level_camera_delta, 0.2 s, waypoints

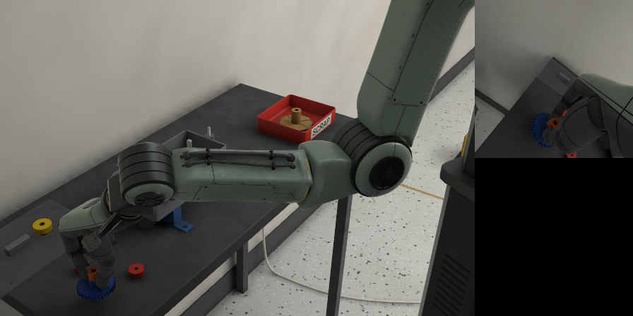R -233 665 715, 0 100 0, -81 0 59, 4, tips 20 39 148, 21 72 150, 8 52 84, -13 49 74. Camera 1528, 0 53 85, 100 0 0

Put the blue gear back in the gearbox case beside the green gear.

R507470523500500500496t501511497i502489496m500500496r500500497
